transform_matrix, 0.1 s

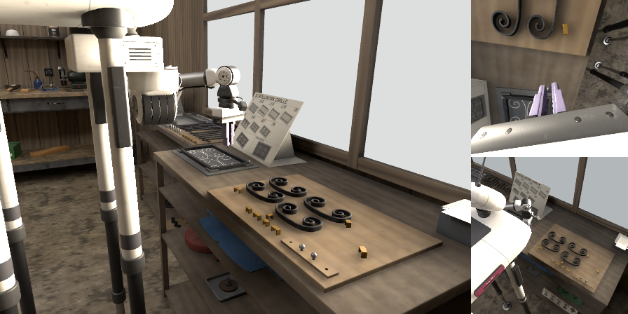R 516 84 153, 0 -1 -100, -94 -34 0, 12. Base. Camera -26 -930 434, 47 84 -28, 87 -49 1
matrix: 0.339 -0.941 0.003 0.516 -0.941 -0.339 -0.012 0.084 0.012 0.001 -1.000 0.153; gripper: 0.012
base: 0.000 0.000 0.000

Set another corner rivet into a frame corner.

matrix: 0.229 -0.973 0.000 0.514 -0.973 -0.229 -0.002 0.141 0.002 0.001 -1.000 0.151; gripper: 0.000
